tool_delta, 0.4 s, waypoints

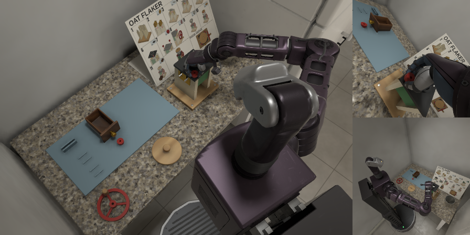R 68 825 659, 0 100 0, -92 1 39, 17, tips 9 23 104, 21 51 105, 7 55 106, -9 36 47, -18 35 43. Base. Camera 1001, 0 87 50, 100 0 0

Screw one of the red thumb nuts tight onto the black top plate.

R498501499499500527485t512528488i497489496m498481491r500500500l501500500 B500500500
